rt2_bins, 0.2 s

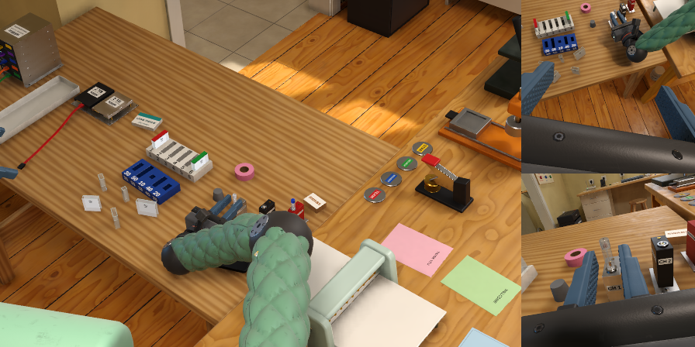R 1062 -140 60, 83 -56 1, -56 -83 0, 23. L 845 288 436, 39 -66 -64, -91 -39 -15, 110. Camera -463 -304 1571, 73 4 -68, 1 -100 -5

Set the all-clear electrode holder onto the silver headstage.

0 128 127 128 129 129 130 201 128 128 128 128 128 128 0
